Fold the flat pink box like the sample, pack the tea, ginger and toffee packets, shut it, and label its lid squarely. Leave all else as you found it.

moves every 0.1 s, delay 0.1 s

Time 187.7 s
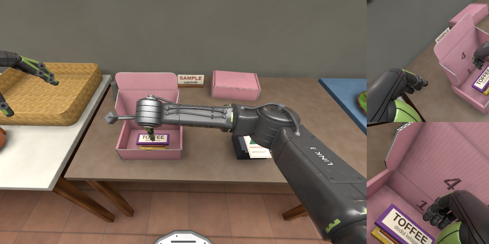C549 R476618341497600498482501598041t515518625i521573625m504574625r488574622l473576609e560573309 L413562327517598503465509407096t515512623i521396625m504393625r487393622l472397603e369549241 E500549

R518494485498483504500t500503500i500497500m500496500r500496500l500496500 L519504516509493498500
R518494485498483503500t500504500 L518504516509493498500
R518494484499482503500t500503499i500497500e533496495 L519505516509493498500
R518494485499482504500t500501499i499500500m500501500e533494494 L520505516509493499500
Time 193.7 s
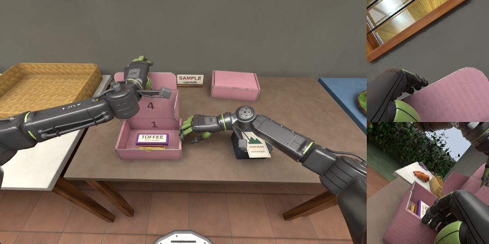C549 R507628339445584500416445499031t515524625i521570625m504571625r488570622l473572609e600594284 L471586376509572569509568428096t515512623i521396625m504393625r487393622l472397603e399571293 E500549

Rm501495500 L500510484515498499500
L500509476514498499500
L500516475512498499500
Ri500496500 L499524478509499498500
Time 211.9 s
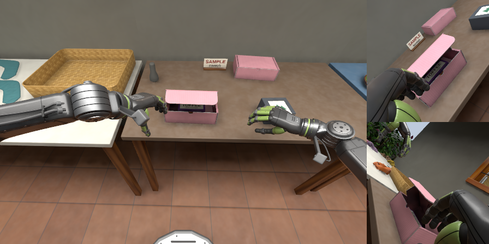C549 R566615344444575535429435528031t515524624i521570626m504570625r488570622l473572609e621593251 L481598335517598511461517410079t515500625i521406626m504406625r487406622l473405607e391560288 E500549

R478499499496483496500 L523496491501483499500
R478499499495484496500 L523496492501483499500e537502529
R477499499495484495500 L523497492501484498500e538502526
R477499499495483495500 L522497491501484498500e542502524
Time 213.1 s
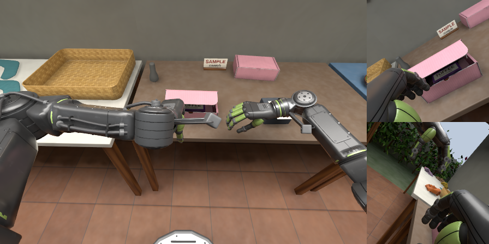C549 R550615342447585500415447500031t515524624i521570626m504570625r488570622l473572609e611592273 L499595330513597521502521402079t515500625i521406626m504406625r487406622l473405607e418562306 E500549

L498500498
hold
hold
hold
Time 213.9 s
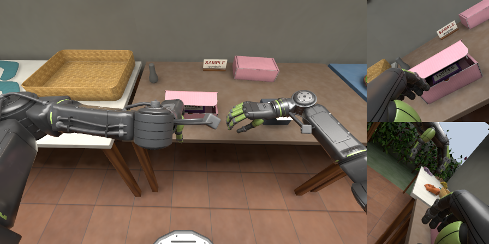C549 R550614343447585501415447500031t515524624i521570626m504570625r488570622l473572609e611592275 L499595330513597521502521402079t515500625i521406626m504406625r487406622l473405607e418563308 E500549

R499501504 B542497494
B549496493
B551496493
B550496492
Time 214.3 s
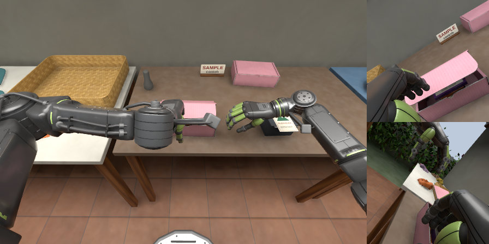C549 R550615343447585500415447501031t515524624i521570626m504570625r488570622l473572609e611592273 L499596330513597521502521402079t515500625i521406626m504406625r487406622l473405607e417563305 E500549

B546496493
B540497494
B532498495
B521499497
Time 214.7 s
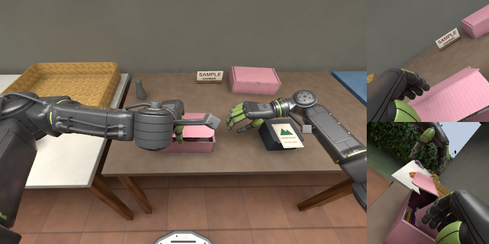C549 R550615342447585500415447501031t515524624i521570626m504570625r488570622l473572609e611592270 L499596328513597521502521402079t515500625i521406626m504406625r487406622l473405607e417562303 E500549

B510499499
hold
hold
hold
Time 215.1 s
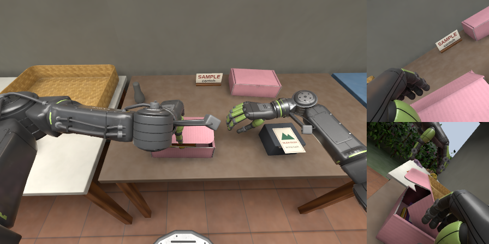C549 R550615342447585500415447500031t515524624i521570626m504570625r488570622l473572609e611592272 L499595329513597521502521402079t515500625i521406626m504406625r487406622l473405607e417562306 E500549

hold
hold
hold
hold
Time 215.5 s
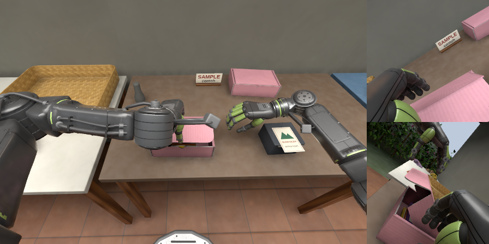C549 R550615343447585500415447500031t515524624i521570626m504570625r488570622l473572609e611592273 L499596329513597521502521402079t515500625i521406626m504406625r487406622l473405607e417562305 E500549

hold
hold
R486510497 L499506500
R473521497 L499513502
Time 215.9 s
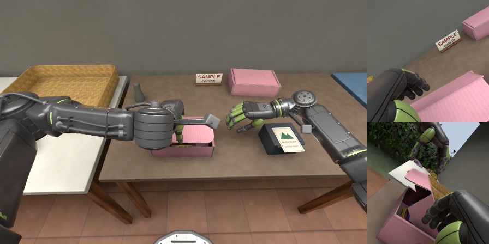C549 R548617342447585500415447501031t515524624i521570626m504570625r488570622l473572609e610593273 L499597330513597521502521402079t515500625i521406626m504406625r487406622l473405607e417563306 E500549

R471524496 L498517503499500500500
R478521497 L498516503
R487519497 L499515502500500499500
R494515498 L500514501
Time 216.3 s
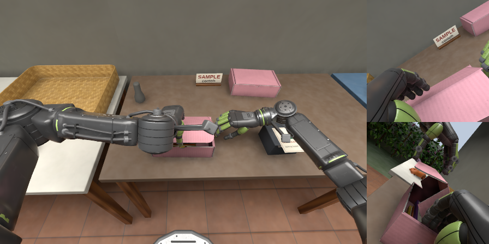C549 R539627341447585500415447500031t515524624i521570626m504570625r488570622l473572609e605599273 L499604331514597520502520402079t515500625i521406626m504406625r487406622l473405607e417568304 E500549

R498508499 L500509501
R499505499
L498500500499500500500
R498504499500500498500i500497500
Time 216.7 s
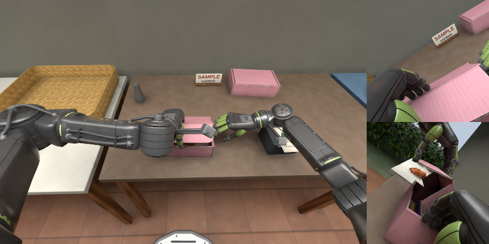C549 R538628342446584500416446500032t515524624i521572626m504570625r488570622l473572609e604600274 L499607332514597520502520402079t515500625i521406626m504406625r487406622l473405607e416569304 E500549

Lm500500501
Ri500496500
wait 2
Ri499495499 L499498500
hold
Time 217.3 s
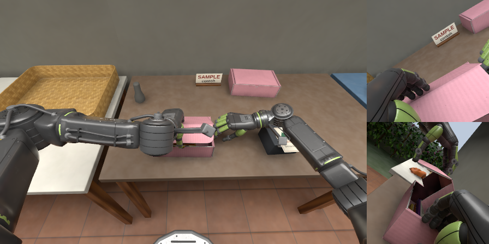C549 R538628342446584500416446500032t515524624i521572626m504570625r488570622l473572609e605599274 L498606332514597519502519402079t515500625i521406626m504406626r487406622l473405607e416569304 E500549

hold
Ri499495499
L500499499
R498505499i500494499 L500500500
R499506499 L499503502
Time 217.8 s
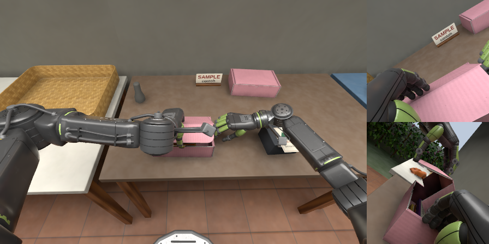C549 R538628342446584500416446500032t515524624i521571625m504570625r488570622l473572609e605600274 L499606332514597519502519402079t515500625i521406626m504406626r487406622l473405607e416569304 E500549

R499507499i500494500 L499505503499500500500
L499505503498500500500
L499506504500500500500t500497500i500501500r500505500l500504502e499499500
Ri499493499 L499510506505500500500t501490501i500504501m500502500
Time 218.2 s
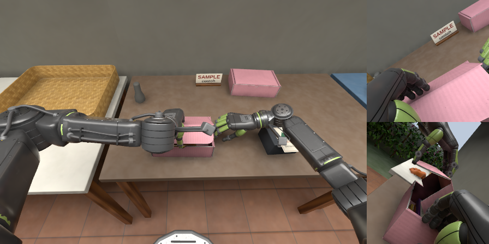C549 R538628342446584500416446500032t515524624i521572626m504570625r488570622l473572609e604600274 L499609334514597518502518402082t515503624i521406626m504405626r487407622l473406607e416570304 E500549

Ri499492499 L499511509506499499500t501482501i500507501m500504500r500501500
L499512511t501480502r500501500
L499512514498500500500t501482501
L499513515495500500500t504483501r500502500
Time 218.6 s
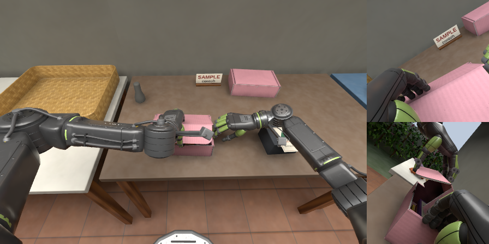C549 R538628343446584501416446501032t515524624i520571626m504570625r488570622l473572609e605600274 L499612338514596525502525403082t511504624i521408626m504405625r488406621l473409608e416572304 E500549

R499506499i501492498 L499512517492500500500t507479501m500506500
L500511518489500500500t507476502
R499505498500500498500i501491498 L500506517489501500500t500491499i500505499m500505499r500502500l500498499
Ri501490498 L499505516488502500500t498500499i500502499m500504500l500506501
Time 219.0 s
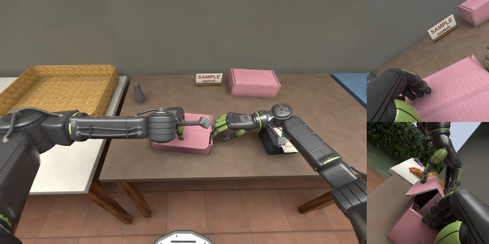C549 R538628342446584501416446501031t515524624i520572626m504569625r488570622l473572609e604600274 L499617344514598511501511401061t517489625i521414626m504411625r488409621l473409608e416571304 E500549

Rm500501501 L499503512491501500500
Ri501490498 L499501506496500500500t499499500m500500501r500501500
L499500502t500497500i500498500
Lt500497501
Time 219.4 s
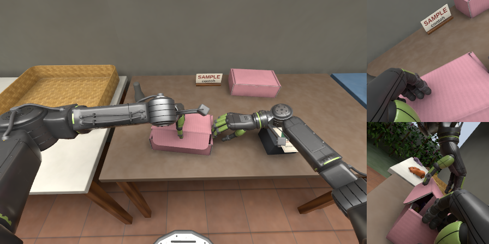C549 R538628342446584501416446501031t515524624i521571625m504569625r488570622l473572609e605600274 L499618347514599503500503400067t515496624i521415626m504413625r488410621l473414609e417570304 E500549

Ri500489498 Lt500497500i500498500r500501500
Rm500502501 L498494498501501500500t500498500i500498500m500498500r500500501l500499500e497495500
R500506497 L498484495504502500500t500502500i500493500m500494500r500495501l500493498e494490500
L497476493507503499500t500507500i500489500m500489500r500491500l500488496
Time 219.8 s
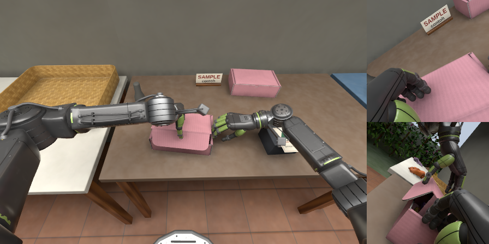C549 R538628342446584501416446501031t515524624i521571626m504569625r488570622l473572609e605600273 L499615346514599505498505400072t515498624i521411626m504411625r488409622l473412609e416568304 E500549

L497474491507504499500t500509500i500489500m500489500r500490499l500488496
Rm499503501 L498474490506504500500t500507500
Ri500488497 L498476489506504500500t500503500r500497500l500497499
L498480487506503499500
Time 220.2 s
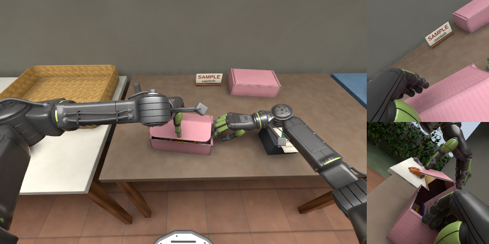C549 R538628342446584501416446501031t515524624i521571626m504569625r488570622l473572609e605600273 L498604343515598514492515401092t515507624i521400626m504400625r488399621l473400605e412564303 E500549

Rm500503502 L497485484505501499500
L496488480505500500500e496495499
Ri500488497m500504502 L497490478505500500500e497494500
Ri500488497 L498493483503500499500
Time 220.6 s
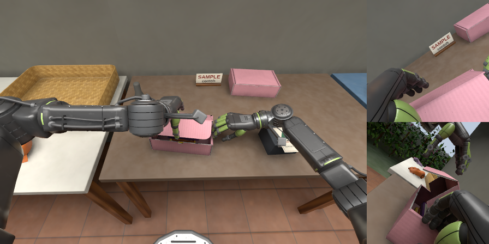C549 R538628342446584501416446501031t515524624i521571625m504569625r488570622l473572609e605600273 L497598335516596522492523403092t515507624i521400626m504400625r488399622l473400605e410562303 E500549

L498497492
Ri500489498 L499499498500499500500
Ri500506502
Ri500510502m500502500
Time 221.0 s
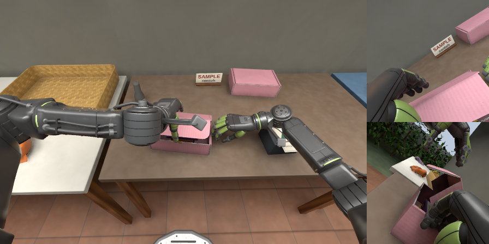C549 R538629341447585501415447501027t515524624i521561624m504571626r488570622l473572609e605600273 L496597333516596523493524403092t515507624i521400626m504400625r488399622l473400605e410562302 E500549

R500495500500502500500t500492500i500517502m500510500r500508500l500508500 L499502500501501500500
R503490503500507502500m500511499 L499506502502501500500
R502488504500509503500m500511499 L499509504502500500500
R498492503500507502500m500503499e504498495 L499510505503500500500
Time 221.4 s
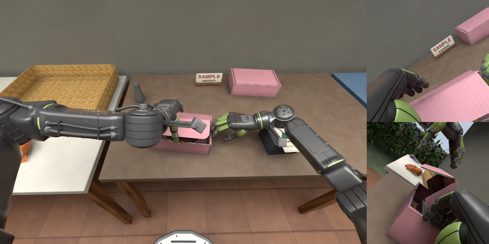C549 R539627343445583505417445508047t514517624i521577626m504582626r488578622l473580609e607600270 L497600335516596524492526404092t515507624i521400626m504400625r488399622l473400605e410564302 E500549

R494497502m500497500e500498499 L500510505503500499500
R493503501501501500500m500495500 L499511505503500499500
R494507500 L499508503
R497510499500500500500 L499503500501500500500
